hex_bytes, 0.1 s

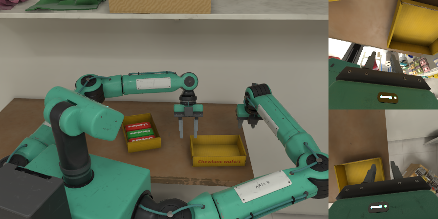R 325 726 1090, 0 90 43, 100 0 -1, 44. L 83 724 1022, 0 90 -44, 100 0 -1, 44. Base. Camera 853, -1 51 86, 100 2 0

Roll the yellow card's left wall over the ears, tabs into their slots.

8008008008008008009A880080080080080080099C800800800
